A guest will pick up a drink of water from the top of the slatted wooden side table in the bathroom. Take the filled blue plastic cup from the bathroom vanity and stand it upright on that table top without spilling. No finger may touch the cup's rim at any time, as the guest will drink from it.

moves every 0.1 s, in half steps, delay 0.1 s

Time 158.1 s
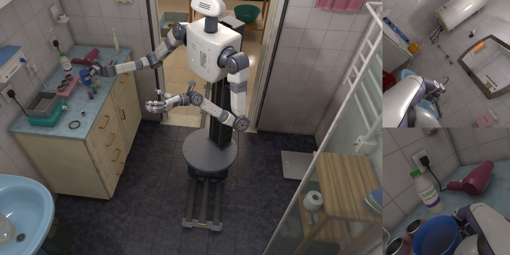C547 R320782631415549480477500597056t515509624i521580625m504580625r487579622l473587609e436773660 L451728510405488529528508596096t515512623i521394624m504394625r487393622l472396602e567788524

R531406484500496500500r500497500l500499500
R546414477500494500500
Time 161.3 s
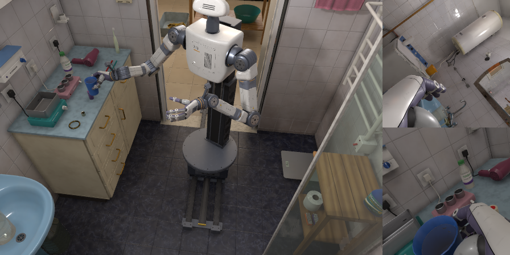C547 R351759573425548455448500585056t515509624i521580625m504580625r487579622l473583609e431776642 L476728493401488505505508600096t515512623i521394624m504394625r487393622l472396602e584788533

B499499557
B499500562
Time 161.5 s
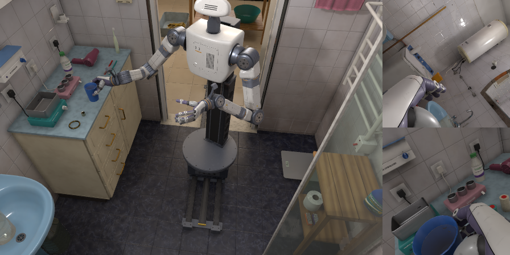C547 R356759554430548447439500580056t515509624i521580625m504580625r487579622l473583609e427776629 L488728487401488495494508600096t515512623i521394624m504394625r487393622l472396602e593788540

B499500566
B499499569
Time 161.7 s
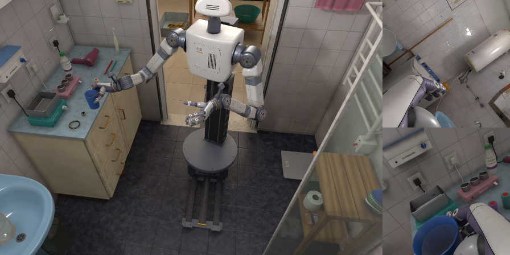C547 R360759541435549442434500575056t515509624i521580625m504580625r487579622l473583609e427776624 L497728484401488488487508599096t515512623i521394624m504394625r487393622l472396602e596788543

B499499570
B499500574
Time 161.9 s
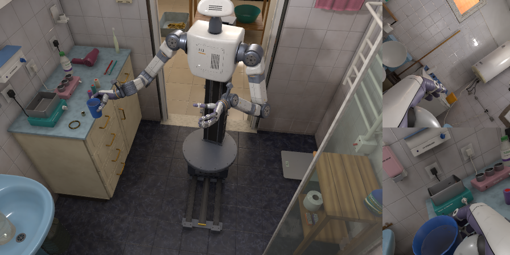C547 R368759523441548435426500567056t515509624i521580625m504580625r487579622l473583609e425776612 L511728481403488477476508597096t515512623i521394624m504394625r487393622l472396602e602788550

B499500576
B498500578
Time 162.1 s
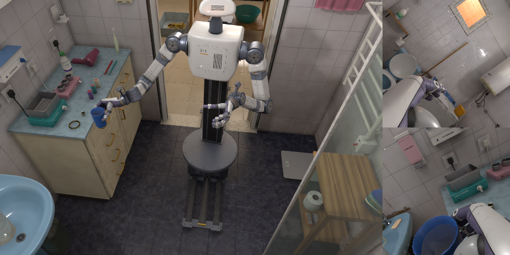C547 R379759505449549429419500559056t515509624i521580625m504580625r487579622l473583609e426776600 L525728479407488467466508594096t515512623i521394624m504394625r487393622l472396602e608788558

B498500579
B498500581
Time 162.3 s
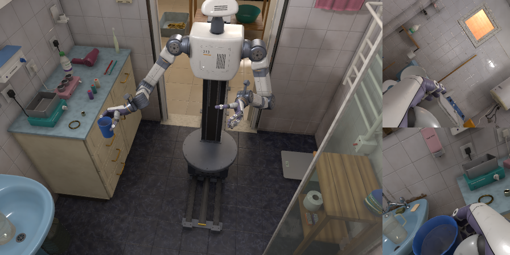C547 R393759487458549424413500549056t515509624i521580625m504580625r487579622l473583609e427776587 L541728479411488456455508589096t515512623i521394624m504394625r487393622l472396602e614788567

B498500584
B498500585
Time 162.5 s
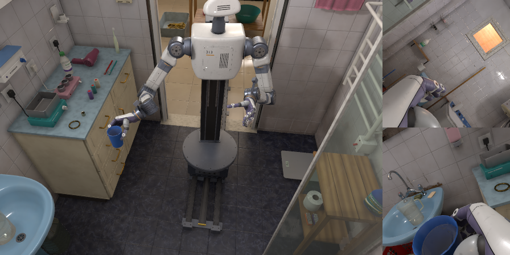C547 R413759467470549418406500534056t515509624i521580625m504580625r487579622l473583609e433776568 L561728482419488442441508581096t515512623i521394624m504394625r487393622l472396602e620788583

B498500586
B498500587
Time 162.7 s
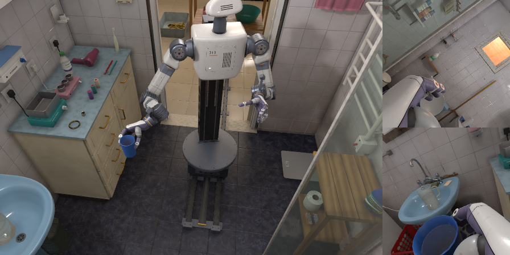C547 R427759456478549415403500525056t515509624i521580625m504580625r487579622l473583609e436776562 L573728485425488435434508575096t515512623i521394624m504394625r487393622l472396602e622788589

B498501587
B498501586
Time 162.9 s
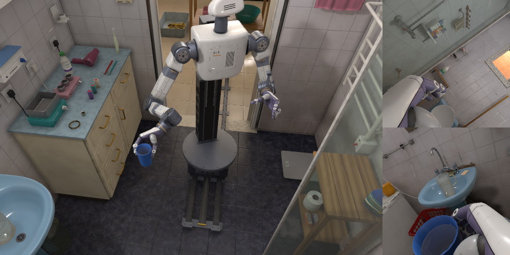C547 R454759441492549413400500509056t515509624i521580625m504580625r487579622l473583609e447776544 L593728494437488423422508563096t515512623i521394624m504394625r487393622l472396602e624788607

B498501588
B499501586
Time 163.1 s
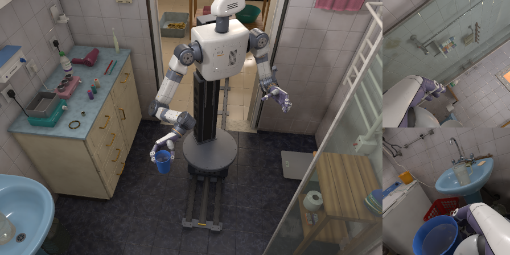C547 R478759432504549413400500495056t515509624i521580625m504580625r487579622l473583609e457776533 L608728503448488416415508552096t515512623i521394624m504394625r487393622l472396602e624788619

B499501586
B498501585
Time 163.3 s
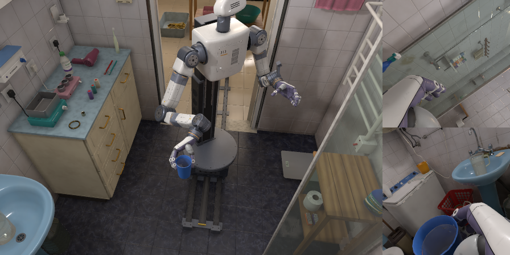C547 R496759427513548413401500486056t515509624i521580625m504580625r487579622l473583609e462776528 L618728510456488411410508543096t515512623i521394624m504394625r487393622l472396602e623788625

B498501584
B499502582
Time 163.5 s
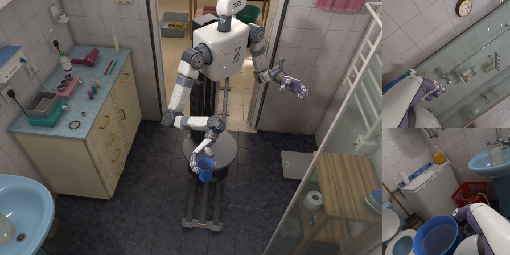C547 R519760424524549416404500473056t515509624i521580625m504580625r487579622l473583609e473776519 L630728522468488406405508531096t515512623i521394624m504394625r487393622l472396602e620788636

B499502582
B498501580
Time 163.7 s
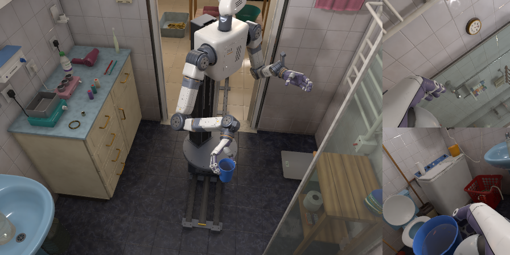C547 R543759424534548419408500461056t515509624i521580625m504580625r487579622l473583609e486776513 L641727535480488403402508519096t515512623i521394624m504394625r487393622l472396602e617788647

B499501576
B500501574
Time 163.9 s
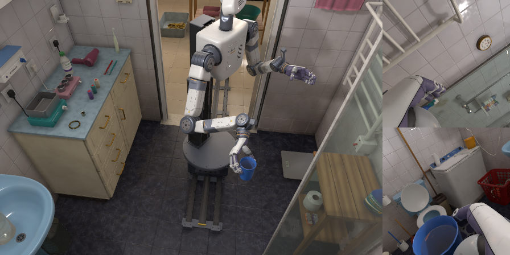C547 R566759426543549424413500450056t515509624i521580625m504580625r487579622l473583609e498776508 L649728549492488401401508507096t515512623i521394624m504394625r487393622l472396602e611788657

B499501573
B499501570
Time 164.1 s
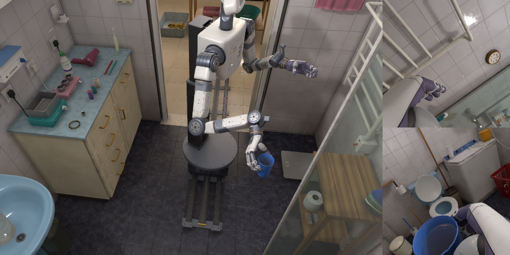C547 R591759432554549431421500439056t515509624i521580625m504580625r487579622l473583609e516776503 L657728565506488401401508493096t515512623i521394624m504394625r487393622l472396602e603788669

B500501566
B500501563
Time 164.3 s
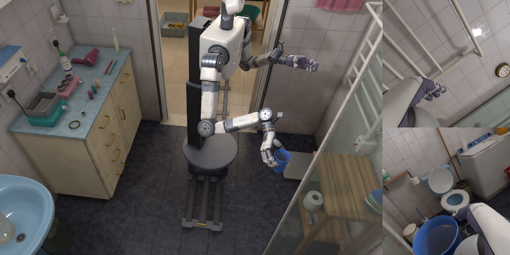C547 R605759437559549435426500433056t515509624i521580625m504580625r487579622l473583609e522776502 L660728575514488402401508485096t515512623i521394624m504394625r487393622l472396602e600788673

B500501560
B500501557
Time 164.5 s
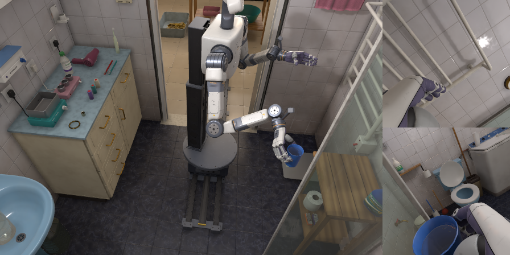C547 R621759445565549441433500426056t515509624i521580625m504580625r487579622l473583609e532776501 L663728587523488403403508476096t515512623i521394624m504394625r487393622l472396602e594788679

B500501553
B500501548
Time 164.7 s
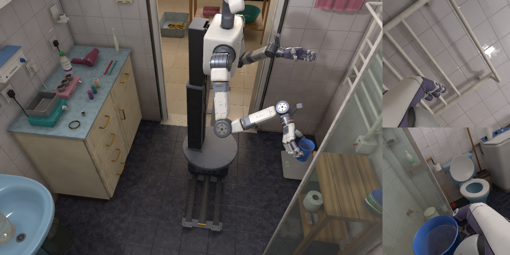C547 R638759455570549448441500420056t515509624i521580625m504580625r487579622l473583609e547776502 L665728600533488406406508466096t515512623i521394624m504394625r487393622l472396602e585788686

B499501544
B500500541
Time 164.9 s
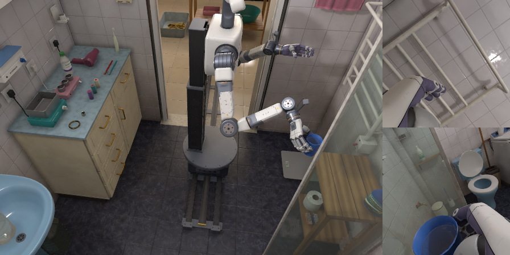C547 R649759462574549453446500416056t515509624i521580625m504580625r487579622l473583609e554776503 L666728609539488409409508460096t515512623i521394624m504394625r487393622l472396602e580788689

B501500537
B500500532
